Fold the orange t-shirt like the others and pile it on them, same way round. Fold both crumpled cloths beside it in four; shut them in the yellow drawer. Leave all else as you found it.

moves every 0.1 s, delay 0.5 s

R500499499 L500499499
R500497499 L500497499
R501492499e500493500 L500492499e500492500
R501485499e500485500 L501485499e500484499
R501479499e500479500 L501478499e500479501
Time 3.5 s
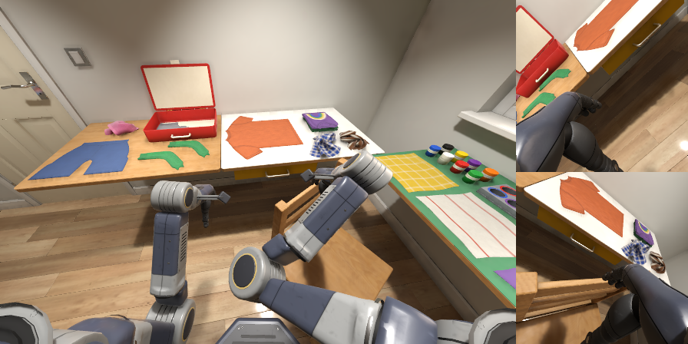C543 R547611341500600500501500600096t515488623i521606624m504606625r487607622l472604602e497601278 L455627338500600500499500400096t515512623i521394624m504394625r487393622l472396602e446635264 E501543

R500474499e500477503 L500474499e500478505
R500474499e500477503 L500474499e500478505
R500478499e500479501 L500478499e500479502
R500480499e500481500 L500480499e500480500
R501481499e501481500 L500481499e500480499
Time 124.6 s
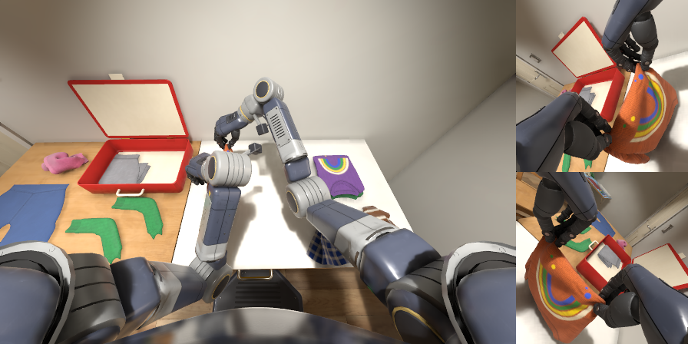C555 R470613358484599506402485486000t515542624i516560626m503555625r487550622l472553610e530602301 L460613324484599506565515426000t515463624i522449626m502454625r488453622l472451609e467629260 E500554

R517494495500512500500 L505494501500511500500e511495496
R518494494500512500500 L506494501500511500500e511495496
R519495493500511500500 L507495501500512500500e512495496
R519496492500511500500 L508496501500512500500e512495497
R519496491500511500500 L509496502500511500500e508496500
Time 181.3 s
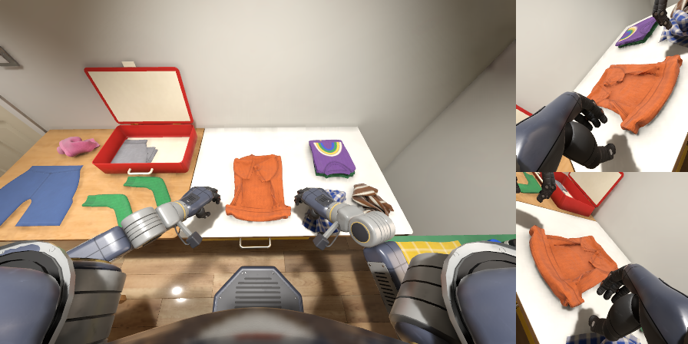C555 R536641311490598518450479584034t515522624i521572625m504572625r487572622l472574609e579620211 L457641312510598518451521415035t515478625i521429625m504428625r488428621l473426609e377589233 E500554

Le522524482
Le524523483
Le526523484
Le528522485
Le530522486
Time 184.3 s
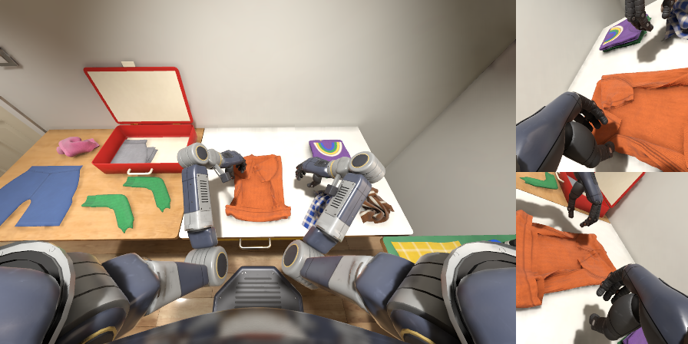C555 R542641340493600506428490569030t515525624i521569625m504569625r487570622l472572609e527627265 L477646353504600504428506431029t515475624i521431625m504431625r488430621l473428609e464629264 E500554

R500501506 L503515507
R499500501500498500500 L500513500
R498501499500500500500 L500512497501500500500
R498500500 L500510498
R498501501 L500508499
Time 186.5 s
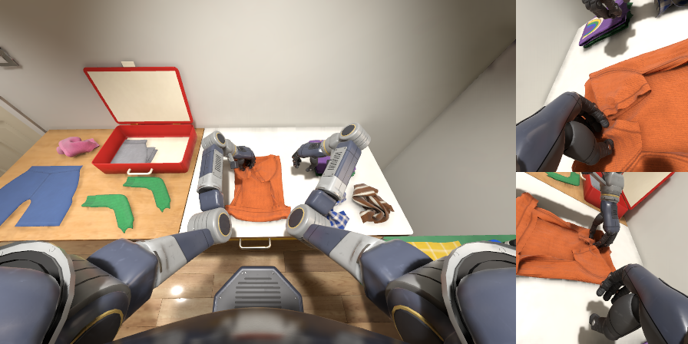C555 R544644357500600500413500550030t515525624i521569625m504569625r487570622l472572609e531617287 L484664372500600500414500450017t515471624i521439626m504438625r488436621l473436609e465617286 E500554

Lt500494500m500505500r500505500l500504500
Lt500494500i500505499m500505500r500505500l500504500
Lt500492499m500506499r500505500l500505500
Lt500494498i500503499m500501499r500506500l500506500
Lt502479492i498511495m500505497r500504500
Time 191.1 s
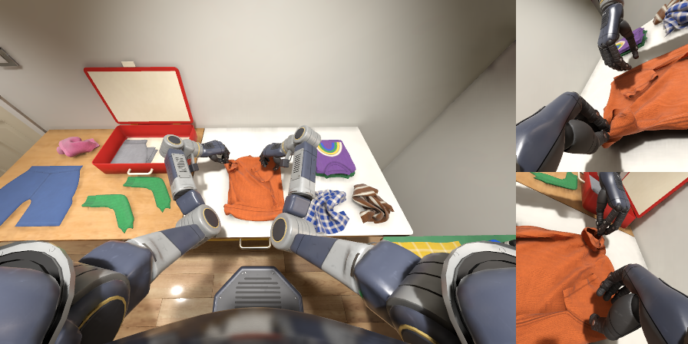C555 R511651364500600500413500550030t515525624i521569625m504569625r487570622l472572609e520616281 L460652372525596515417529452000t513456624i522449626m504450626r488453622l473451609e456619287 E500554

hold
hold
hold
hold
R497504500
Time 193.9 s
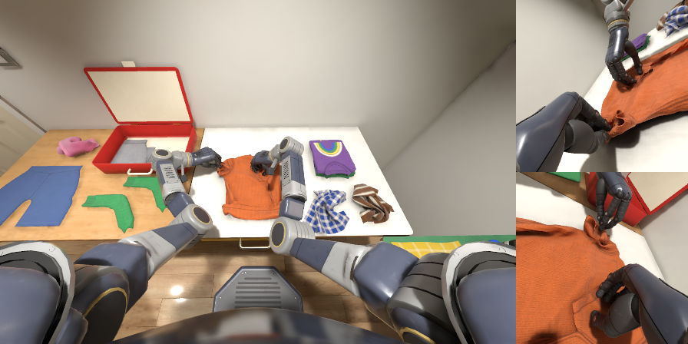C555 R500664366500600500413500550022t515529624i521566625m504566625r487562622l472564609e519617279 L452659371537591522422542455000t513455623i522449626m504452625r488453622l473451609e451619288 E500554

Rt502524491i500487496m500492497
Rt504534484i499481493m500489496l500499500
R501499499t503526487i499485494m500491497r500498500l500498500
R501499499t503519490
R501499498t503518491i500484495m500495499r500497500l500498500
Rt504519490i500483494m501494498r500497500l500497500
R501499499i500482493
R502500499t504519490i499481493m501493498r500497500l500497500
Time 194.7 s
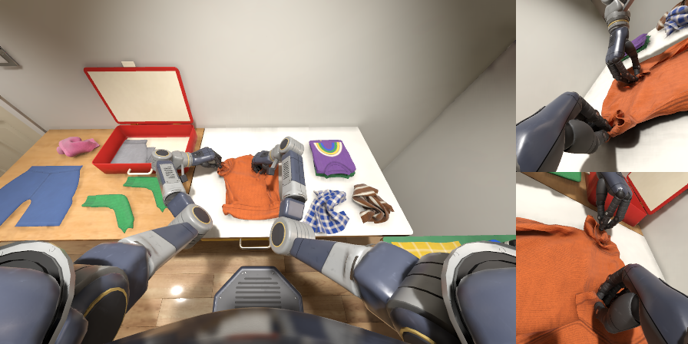C555 R500665365500600500413500550000t516545619i521559623m504559623r487560622l472562609e519617279 L452660371537591522422542455000t513455623i522449626m504452625r488453622l473451609e451619288 E500554

hold
Rt503520489r500498500l500498500
R502499498t503521489i498480492m500492497r500498500l500498500
Rl500498500
Rt504522488i499479491r500498500
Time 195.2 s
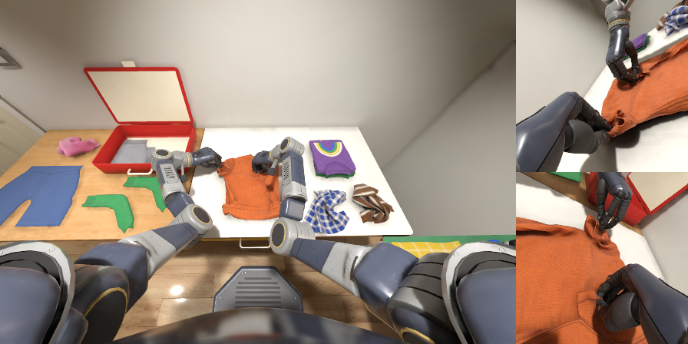C555 R501664365500600500413500550000t516548618i521560625m504556623r487557622l472559609e519618279 L452659371537591522422542455000t513455623i522449626m504452625r488453622l473451609e451619288 E500554

R500500499i501478491m500491496l500498500
hold
Rt504522488r500499500
Rt503521488r500499500l500499500
Ri492482492
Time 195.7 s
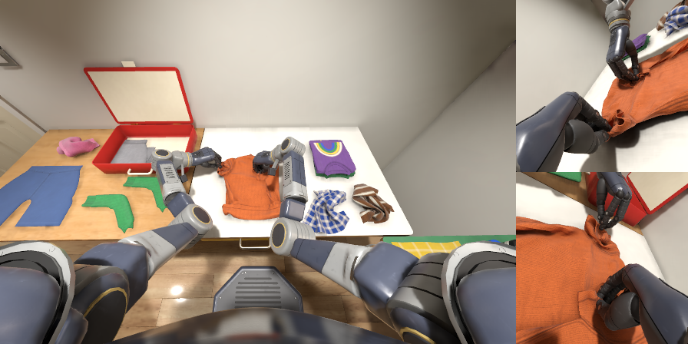C555 R501664365500600500413500550000t515548619i519560625m504555624r487554622l472555609e520618279 L452659371537591522422542455000t513455623i522449626m504452625r488453622l473451609e451619288 E500554

Rt502521488m501492497r500499500
hold
Ri496480491r500499500l500499500
Rt504521488i496479491m502491496r500499500
R502497500
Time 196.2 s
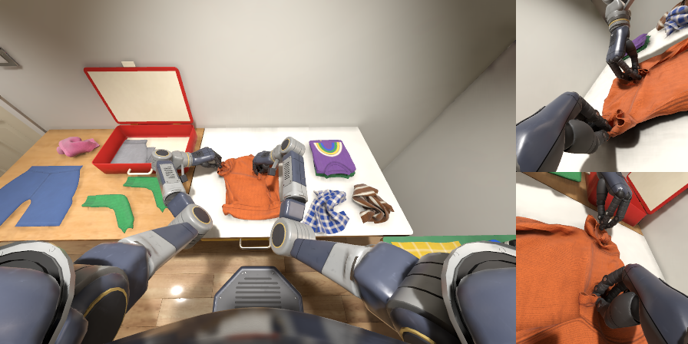C555 R501664365500600500413500550000t517551619i528556625m503554624r487552622l472554609e520618279 L452659371537591522422542455000t513455623i522449626m504452625r488453622l473451609e451619288 E500554

R504489500m501490495r500499500l500499500
R507482501t503522487i490484493r500499500
R509479501m501489495l500499500
R511480501i491483492r500499500e497494507
R512483501i496479490
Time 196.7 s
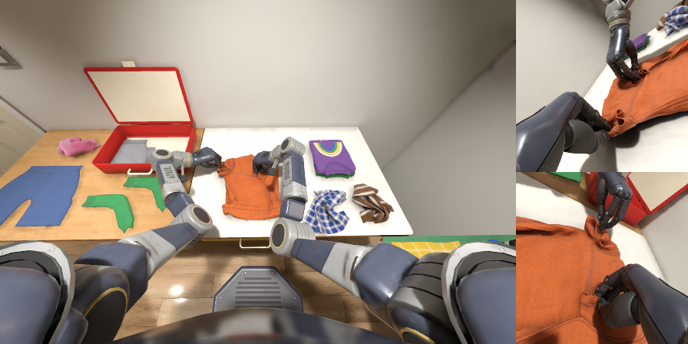C555 R501664365500600500413500550000t516551619i527557625m503554625r487551622l472552609e520618279 L452659371537591522422542455000t513455623i522449626m504452625r488453622l473451609e451619288 E500554

R512486500
R514487500501500503500
R515487499503500505500i500476489
R517489499504500506500
R518490499503500506500
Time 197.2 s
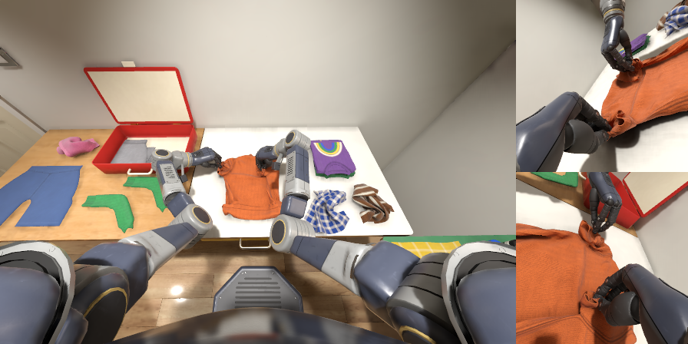C555 R505656366500600500413500550000t514552619i522557626m503555625r487550622l472551609e519616281 L452659371537591522422542455000t513455623i522449626m504452625r488453622l473451609e451619288 E500554

R519491499503500506500
R520492499504500506500r500499500l500499500
R520495499503499506500
R520497499503500506500
R520500499503500506500
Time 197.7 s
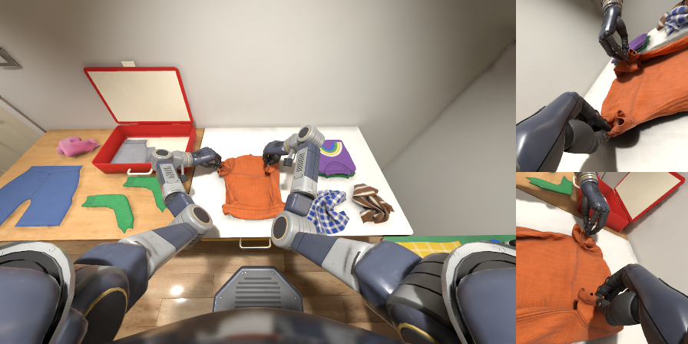C555 R512649366494600504414492550000t518552620i524559627m504554625r487549622l473551609e521616282 L452659371537591522422542455000t513455623i522449626m504452625r488453622l473451609e451619288 E500554

R522503499503500505500
R523507499503500505500e509499506
R523509498503500505500
R521510499503500505500
R520512499503500505500
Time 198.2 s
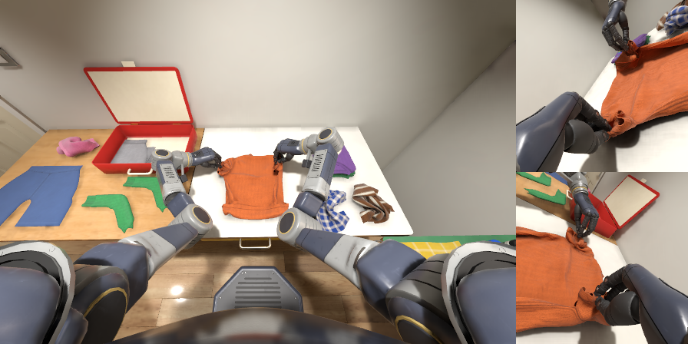C555 R522646366482598510415480548000t518552620i526559626m504552625r487548622l473550609e525617284 L452659371537591522422542455000t513455623i522449626m504452625r488453622l473451609e451619287 E500554

R519514498503500505500
R518516498503500505500
R516518499503500505500
R513517499503500505500
R507510499
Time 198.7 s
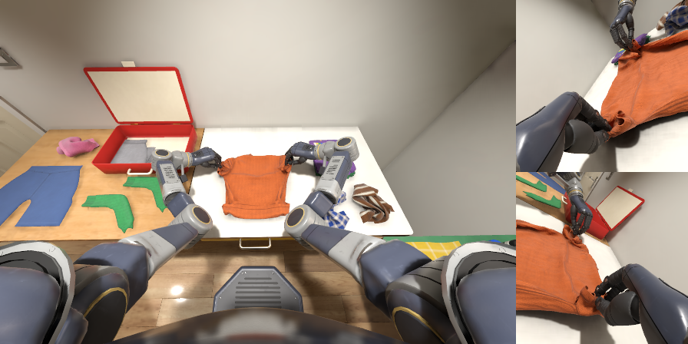C555 R534650367473595516417469547000t518552620i526558626m504552625r487548622l473550609e531617286 L451659371536591522422542455000t513455623i522449626m504452625r488453622l473451609e451619287 E500554

R502502499
hold
hold
hold
hold
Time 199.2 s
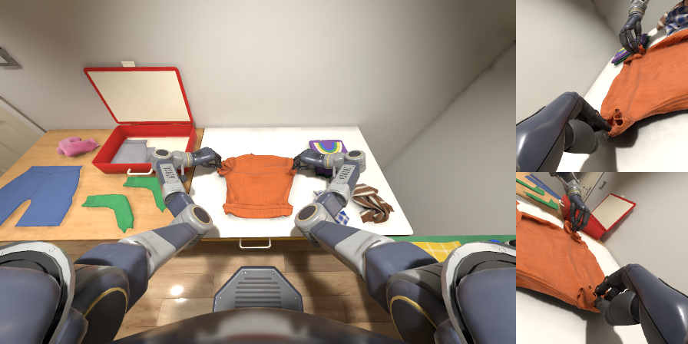C555 R543659367463591521421458545000t518552620i526558626m504552625r487548622l473550609e538618288 L451659371536591522422542455000t513455623i522449626m504452625r488453622l473451609e451619287 E500554

Ri494477490 Lt507467481
Rt500513493i494483493m500497498r500505500l499505501 Lt505477488i497515493m500503497r499495501l499495501
Rt498491501i497497497m500508500r500510500l497512501 Lt503499498i499497499m500493499r500490500l498489501
Rt498474504i499509498m500512500r499522502l500519500 Lt502519501i499484500m499481501r499480500l499477501
Rt498470505i499510499m500514501r500516500l501516500 Lt501526503i495484500m500485501r500485500l500482500
Rt498472504i499511500m500515501r501509499l502510499 Lt503528503i496481499m500486501r501491499l501489499
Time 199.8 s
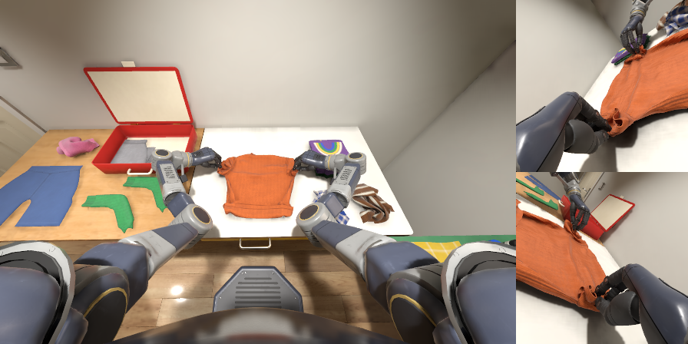C555 R543659367463591521421458545000t518552620i526558626m504552625r487548622l473550609e538618288 L451659371536591522422542455000t513455623i522449626m504452625r488453622l473451609e451619287 E500554

Rt500489502i500505501m500509501r501504499l501505499 Lt500511500i498491499m501493500r501493500l501496499
Rt500498500i500501500m500504500 Lt500502500i500496500
Lt500497500
Rt500502500
hold
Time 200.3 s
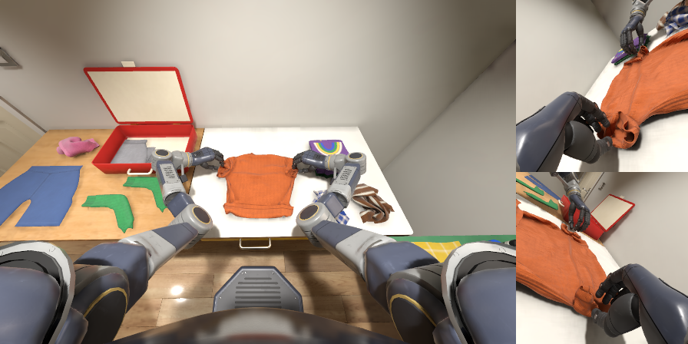C555 R543659367463591521421458545022t515528624i521567625m504564625r487567622l472569610e538618288 L451659371536591522422542455020t515472624i522436625m503436625r487435622l472430610e451619287 E500554

hold
R501500499
L499499499
hold
R500499499
R501499498
L499499499
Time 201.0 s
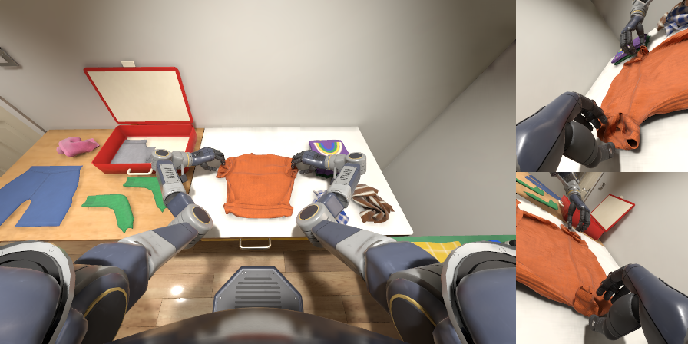C555 R543659367463591521421458545032t515523624i521570625m504570625r488570622l473572609e538618288 L451659371537591522422542455031t515476624i521430625m504430625r488429622l472428609e451619287 E500554

R501499499
R501499499 L499500498
R502499499 L498500498
R503499499 L497499498
R504499498 L497499498
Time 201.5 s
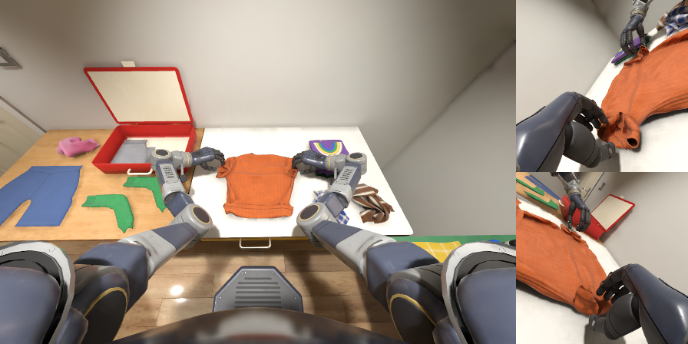C555 R544659366463591521421458545032t515523625i521570625m504570625r488570622l473572609e538618288 L451659371537591522422542455031t515476624i521430625m504430625r488429622l472428609e451619288 E500554

R506499498 L496499498
R507499498 L494499498
R508499498 L493499498
R509499498 L492499498
R509499498 L492499498
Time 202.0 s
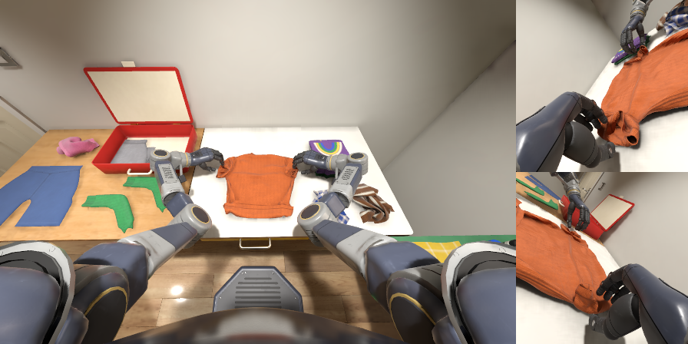C555 R545659366463591521421458545032t515523625i521570625m504570625r488570622l473572609e539618288 L450659370537591522422542455031t515476624i521430625m504430625r488429622l472428609e450619288 E500554

R508499498 L492498498
R506499498 L493498498
R504498498500501500500 L493498498
R502497499498505498500 L494497500498496502500e504499501
R500495500497509496500e487502496 L496496501497491503500e510502497
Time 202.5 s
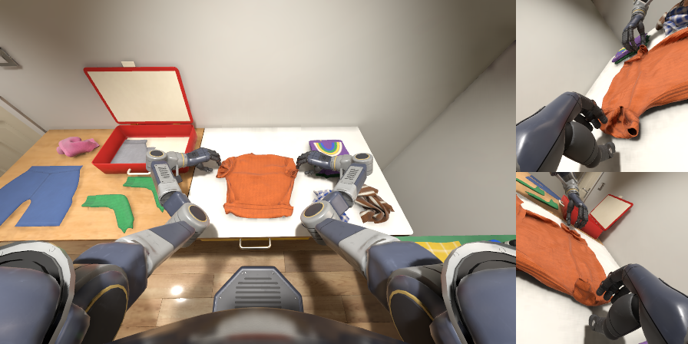C555 R549659366463591521421458545032t515523625i521570625m504570625r488570622l473572609e541617289 L446659370536591522422542455031t515476624i521430625m504430625r488429622l472428609e449619288 E500554

R499492502496511496500 L498493502496489504500
R499489503496511496500 L497491502496488505500
R500486505496511495500 L498488504496488505500
R500484506496511495500 L498486505496489504500
R500482507496512496500 L498485506496489504500
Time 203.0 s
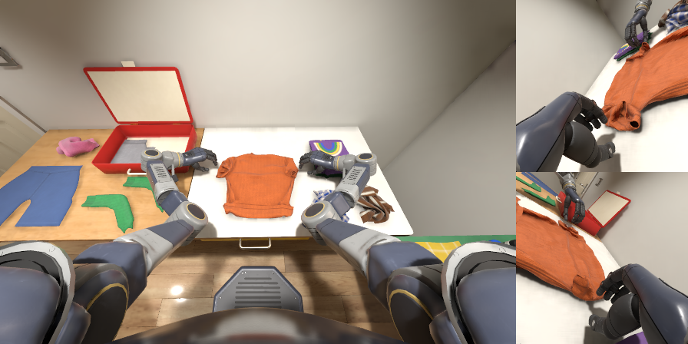C555 R552658365466592521423460549032t515523625i521570625m504570625r488570622l473572609e542618289 L443658370534592521423540451031t515476624i521430625m504430625r488429622l472428609e448618289 E500554

R500481508497512496500 L498484507496489505500
R500479508497511495500 L499482507496489505500
R500479508496510496500 L499482507497489504500
R501486505498507497500 L499488505498493502500
R501495501
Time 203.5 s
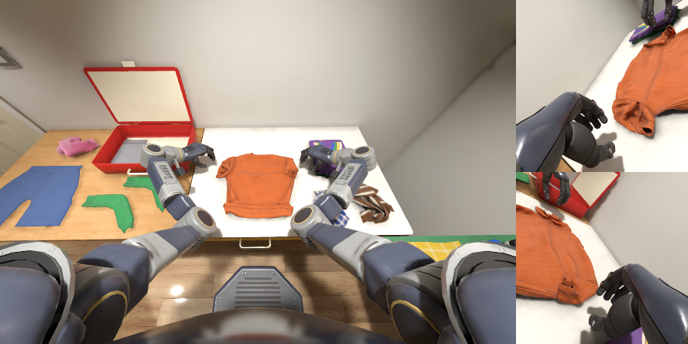C555 R552652368478596520432471568032t515523625i521570625m504570625r488570622l473572609e534618287 L441653372522596520433530432031t515476624i521430625m504430625r488429622l472428609e453620286 E500554

R500499499500500500500
hold
hold
hold
R489504506498505499500 L515502503498495502500
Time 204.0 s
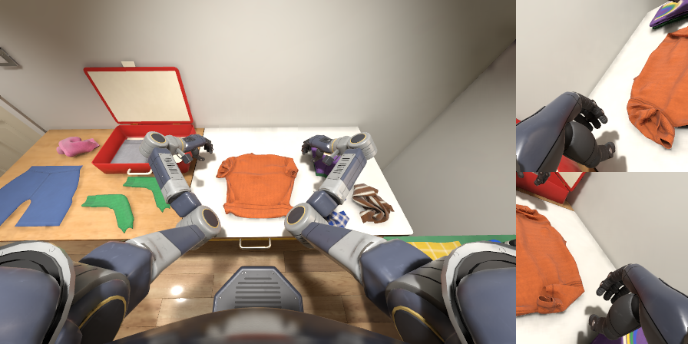C555 R553643372488598518444479580032t515523625i521570625m504570625r488570622l473572609e530616287 L440645376512598517444521420031t515476624i521430625m504430625r488429622l472428609e457619287 E500554

R479508512496510498500 L529504507496490502500
R476509514495511498500e483496497 L533505509495488502500
R477508513495511498500 L530506508495488502500
R478508512495511498500 L528506508495489502500e517496497
R480509510495512497500 L526507507496489502500
R483509509495512497500 L523507506496489503500
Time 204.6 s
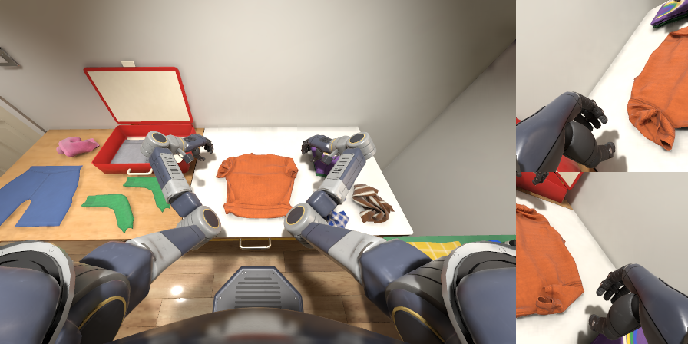C555 R551644373489598516446480582032t515523625i521570625m504570625r488570622l473572609e529616287 L442646377511598516446519418031t515476624i521430625m504430625r488429622l472428609e458619286 E500554

R484510508496511498500 L520508505495489503500
R486510506496511498500 L518508505495489502500
R488510505496511498500 L515509504495489502500
R489511503497508499500 L513510503497492501500
R490512502499505499500 L511511502500495500500
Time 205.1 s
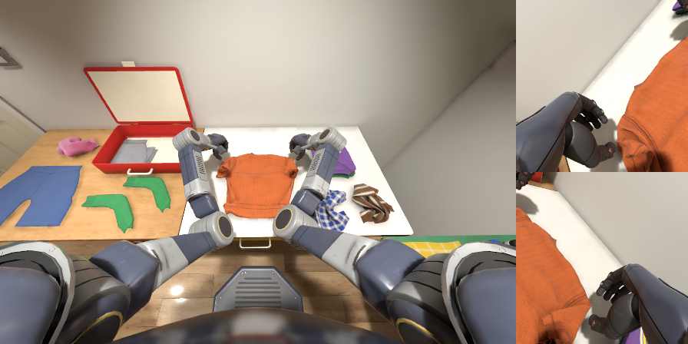C555 R539649380496600508464491593032t515523625i521570625m504570625r488570622l473572609e521614285 L458650381505600508465510407031t515476624i521430625m504430625r488429622l472428609e467619282 E500554

R491512501500504500500 L510512501500496500500
R492513500500504500500 L509512501500496500500
R494512500500504500500 L506511502501496500500
R496509500500503500500 L504510500500497500500
R498507499 L502508499500498500500
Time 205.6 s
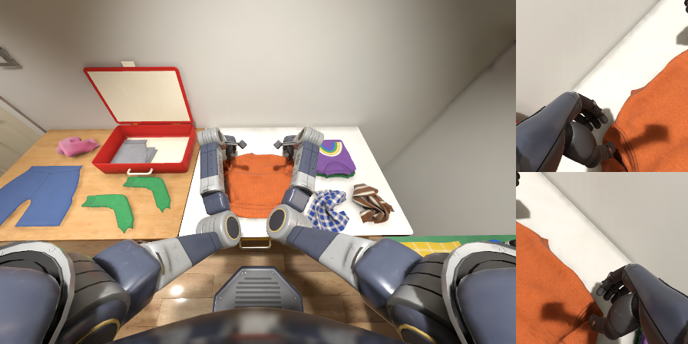C555 R532655384500600500483500599032t515523625i521570625m504570625r488570622l473572609e517612285 L467655384500600500484500401031t515476624i521430625m504430625r488429622l472428609e472617283 E500554

R500506499 L501506499
R501504499 L500504499
R501503499 L499503499
R500503499 L499503499
hold
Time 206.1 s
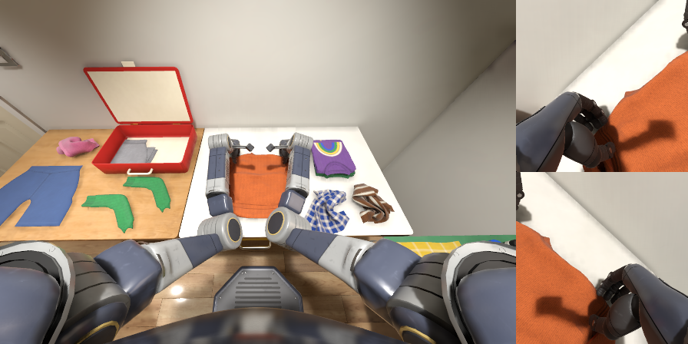C555 R528662385500600500490500600032t515523625i521570625m504570625r488570622l473572609e517613283 L471662385500600500491500400031t515476624i521430625m504430625r488429622l472428609e473617282 E500554

hold
Rt500501500 L500500499
Rt500506500i500496500m500496500r500494500l500495500 Lt500495500i500505500m500505500r500506500l500505500
hold
Ri500495500m500496500r500494500l500495500 Lt500495500l500505500
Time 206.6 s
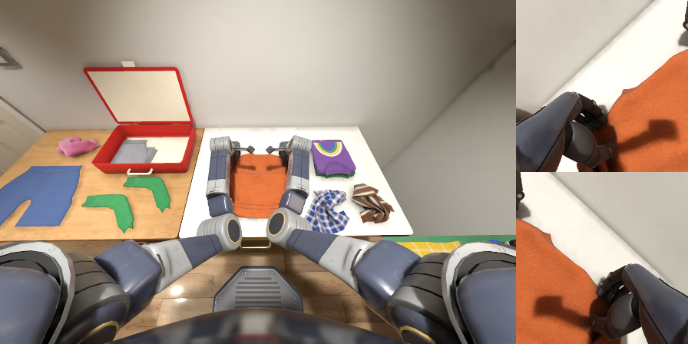C555 R528665385500600500490500600032t515523625i521570625m504570625r488570622l473572609e517614283 L471665385500600500491500400031t515476624i521430625m504430625r488429622l472428609e472617282 E500554

Rt500505500i500495500m500496500r500494500l500495500 Lt500495500i500505500m500505500r500506500l500506500
Rt500505500i500495500m500496500r500494500 Li500505500m500505500r500506500l500506500
Rt500505500i500495500m500496500r500494499l500496500 Lt499496500i500505500m500505500r500506500l500506500
Rt500506499i500495500m500496500r500494499l500496500 Lt499495500i500505500m500505500r500506500l500506500
Rt500506499i500495500m500496500r500494500l500496500 Lt500495500i500505500m500505500r500506500l500506500
Rt500506500i500494500m500496501l500496500 Lt500495500i500505500m500505500r500506500l500506500
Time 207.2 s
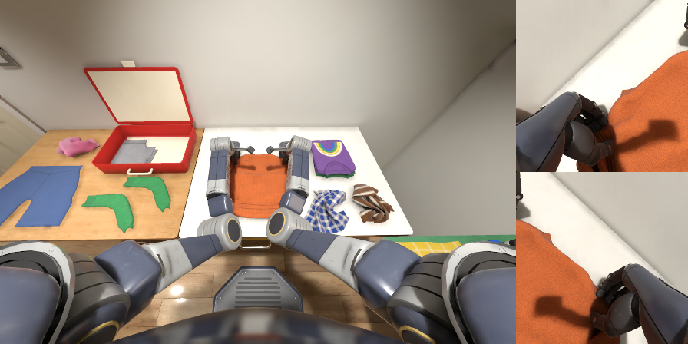C555 R528665385500600500490500600023t515528625i521566625m504566625r488564622l473568609e517614283 L471665385500600500491500400022t515472624i521434625m504435625r488435622l472433609e472617282 E500554

Ri500494500m500496500r500495500l500496500 Lt500494500i500506500m500505500r500506499l500506500
Rt500504500i500494500m500495500r500494500l500496500 Lt500494500i500506500m500505500r500506499l500506500
Rt500506499i500493499m500494499l500496500 Lt500493500i500506500m500506500r500505500l500506500
Rt500507500i500493499m500494500r500496500l500496500 Lt500492499i499507498m500506499r500504500
Ri500493499m500494500l500496500 Lt500495499i499508498m500507499
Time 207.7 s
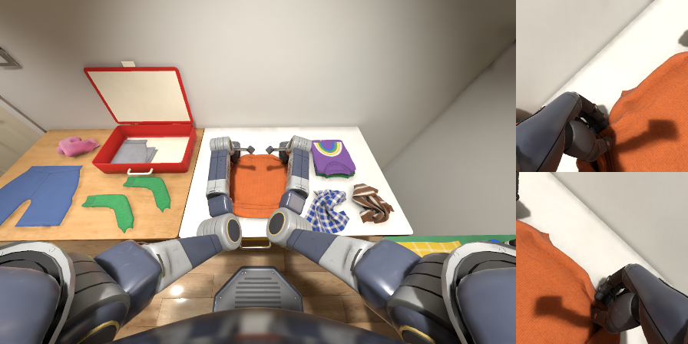C555 R528665385500600500490500600011t515534624i521559626m504561625r488556621l473561609e517614283 L471665385500600500491500400009t515466625i521441626m504442625r488444622l472442609e472617282 E500554

Rm500495500l500496500 Lt501482494i499510496m500505497
Rt500502498i499497499m500494499l500495500 Lt503468486i498517493m501508495
Rt502518494i498490497m501496498 Lt505456477i497523489m501511493
Rt503532486i497483493m501493495 Lt505458477
Rt506543477i497477489m501490493
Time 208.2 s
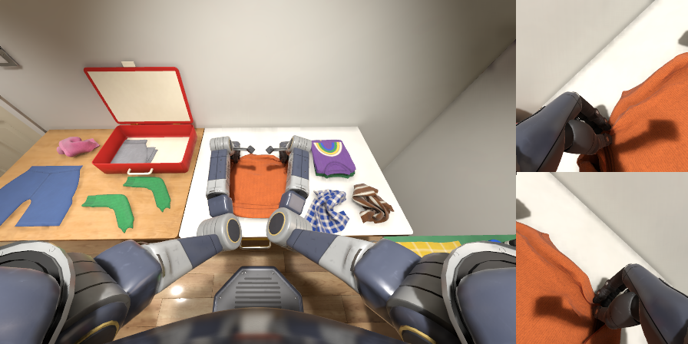C555 R528665385500600500490500600000t515538625i522553626m504554625r488548622l473555609e517614283 L471664385500600500491500400001t515463626i522447627m504448626r488452622l472451610e472617282 E500554

hold
R500501499t505540478
Rm503490495
hold
hold
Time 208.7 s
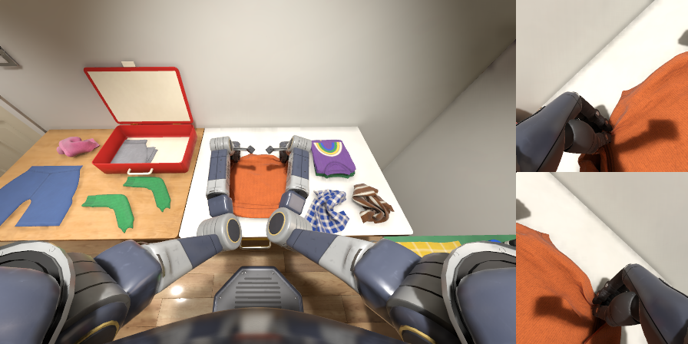C555 R528664385500600500490500600000t515540625i522551626m504551626r488547622l473549609e517614283 L471665385500600500491500400000t514460625i523449626m503449626r488453621l472451610e472617282 E500554

hold
R500501498m501489494 L500500498
hold
hold
hold
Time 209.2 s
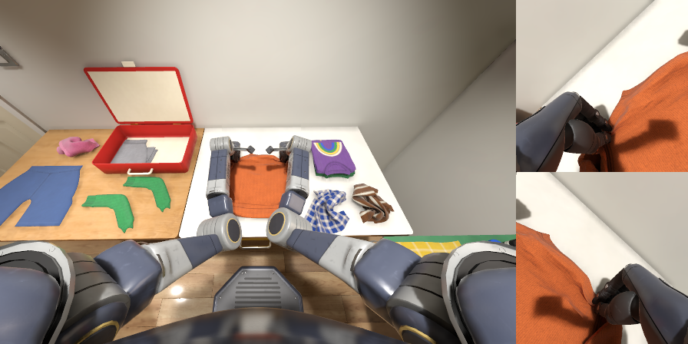C555 R528665385500600500490500600000t514542625i522550626m503551625r488547622l473549609e517614283 L471665385500600500491500400000t514460625i522449626m503449626r488453621l472451610e472617282 E500554

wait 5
R500501498500501500500
hold
R500501498500500500500
hold
hold
R500492497501500500500 L499492497502500500500
R501484496503500500500e494500496 L499483496503500500500
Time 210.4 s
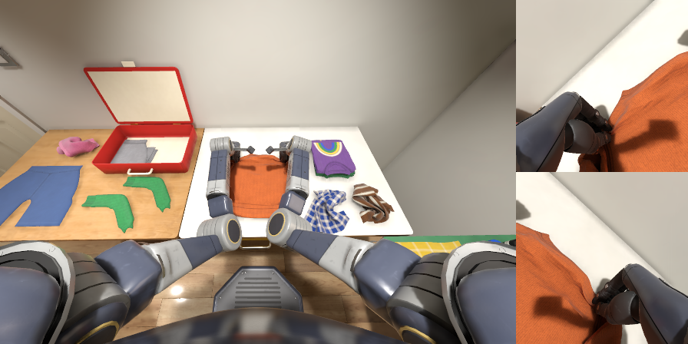C555 R528664385500600500491500600000t514543625i522550626m504551625r488547622l473549609e517614283 L471665385500600500491500400000t514460625i522449626m503449626r488453621l472451610e472618281 E500554

R500479496504500500500e493499495 L500478496504500500500
R500478496504500501500 L500478496504500499500
R500479496504500501500 L500479496504500499500e505500496
R501480496504500500500 L500479496504500500500
R500479496504500500500 L500479496504500500500
R500478496504500500500 L500479496504500500500
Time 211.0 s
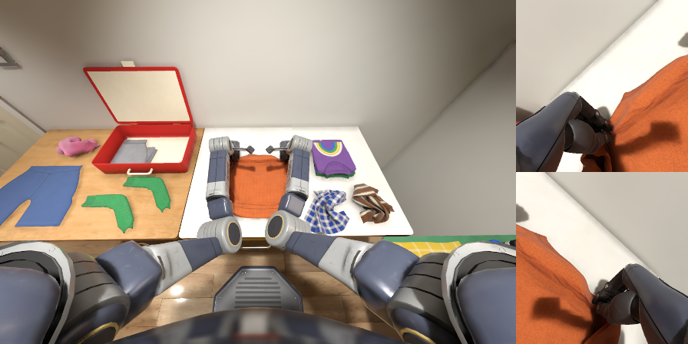C555 R528661384500600502491498600000t514543625i522550626m504551625r488547622l473549609e516614281 L471661384500600502491502400000t514460625i522449626m503449626r488453621l472451610e473618280 E500554

R500479496504500500500 L500479496503500500500
R500479496504500501500 L500479496503500499500
R500480496503500501500 L500479496504500499500
R500481496503500500500 L500481496504500500500
R500488497 L500488497
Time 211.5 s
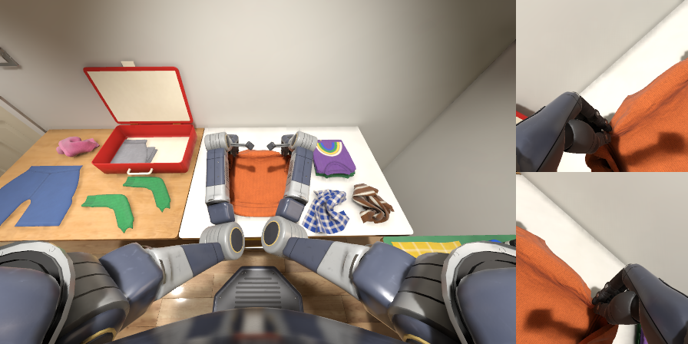C555 R528650382499600510491490599000t514543625i522550626m504551625r488547622l473549609e514615278 L471650383501599510492510401000t514460625i522449626m503449626r488453621l472451610e474619277 E500554

R500496499501500500500
hold
hold
hold
hold
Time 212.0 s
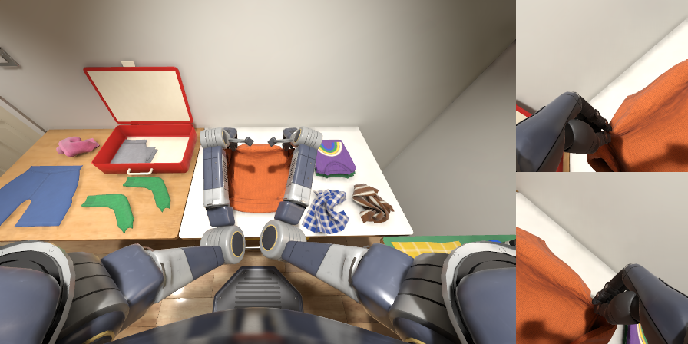C555 R528639381499599517491483598000t514542625i522550626m504551625r488547622l473549609e513615276 L471639381501599517492517402000t514460625i522449626m503449626r488453621l472451610e475620275 E500554

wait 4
R498483493504499501500e496499496 L497484493504501499500
R496468488507498501500e494500492 L494468488507502499500
R494463485508498501500e495501491 L493462485508502499500
R494464485508497501500e497502493 L493463486508502499500
R495464487508497501500e497501494 L493464487508503499500
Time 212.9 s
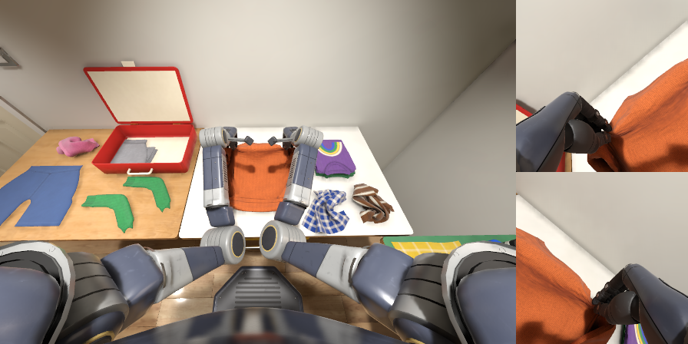C555 R528638381499598517491483598000t514542625i522550626m504551625r488547622l473549609e513615276 L471638381501599517492517402000t514460625i522449626m503449626r488453621l472451610e475620275 E500554

R495464488508498502500e496499496 L494464487508503499500
R496464487508498502500e496499497 L494464487508502499500
R495463486508498501500e496498498 L494464486508502499500
R496463486508498501500e496497499 L494464486508502499500
R496464487508497501500e495496501 L494464487508502499500
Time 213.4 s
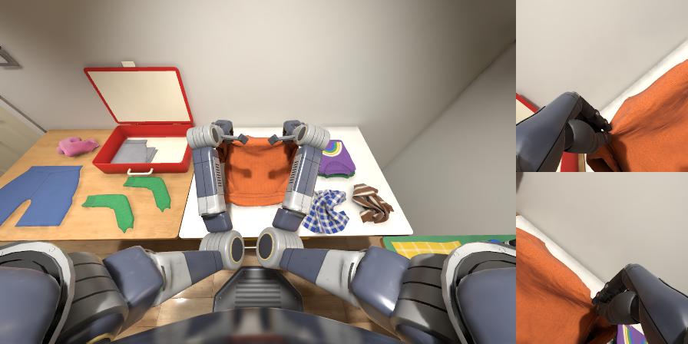C555 R526625377497596527489473596000t514542625i522550626m504551625r488547622l473549609e511616272 L469625377503596527490527404000t514460625i522449626m503449626r488453621l472451610e474622273 E500554

R496464487508497501500e494494503 L495464487508503499500
R497464487507498502500 L496464487507503498500
R497464487506498502500 L495464487506502498500
R497464487506498501500 L495464487506502499500e507487517
R497464487506498501500 L495464487506502499500e504487518
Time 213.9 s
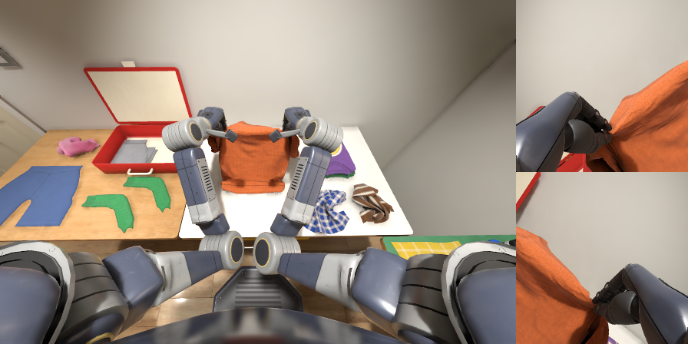C555 R523603370493590543485457589000t514542625i522550626m504551625r488547622l473549609e508616270 L465603370507590543486543411000t514460625i522449626m503449626r488453621l472451610e474622273 E500554

R497464487506497502500 L496464487506502498500e495489520
R497464487506497502500 L496464487506503498500e493488521
R497464487506498501500 L495464487506503499500e492486522
R498464487507498501500 L496463487506502499500e490486523
R498466487506498502500 L497466487506502499500
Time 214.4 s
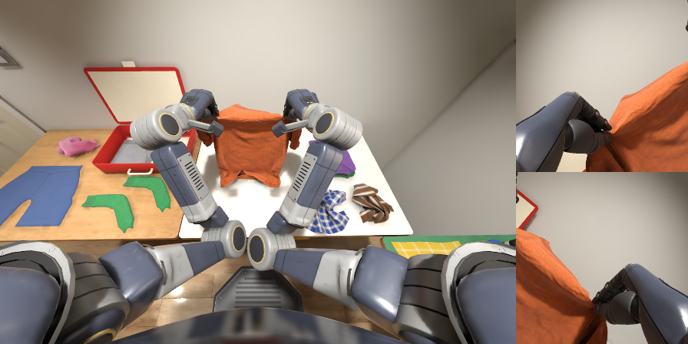C555 R521583364489584554483445582000t514543625i522550626m504551625r488547622l473549609e505611273 L462583364511583554483555418000t514460625i522449626m503449626r488453621l472451610e476617279 E500554

R499479492504498501500 L498479492504502499500
R500493497
R501499499500500500500
L501500499
hold
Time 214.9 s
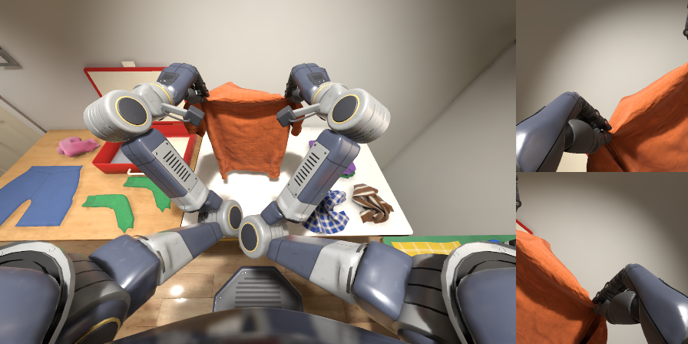C555 R519564357484576563481435574000t514543625i522550626m504551625r488547622l473549609e500603278 L460564357516576563481564426000t514460625i522449626m503449626r488453621l472451610e473610291 E500554

hold
hold
hold
hold
hold
